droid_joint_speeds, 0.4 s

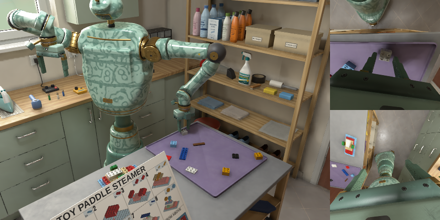R joints 126 25 -99 99 -96 111 -144, 403 -84 446, 0 0 -100, 0 -100 0, 110. L joints -16 98 -76 136 3 -45 -21, 24 400 42, 0 0 -100, -75 66 0, 46. Torso joints 449. Base. Camera 1313 772 838, -83 -31 -45, -35 94 -1

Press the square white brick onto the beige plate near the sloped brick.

[0.00, 0.00, 0.00, 0.00, 0.00, 0.00, 0.00, 0.00, 0.00, -0.12, 0.03, -0.11, 0.05, 0.00, -0.06, 0.59, 0.000, 0.000, 0.000, 0.000]
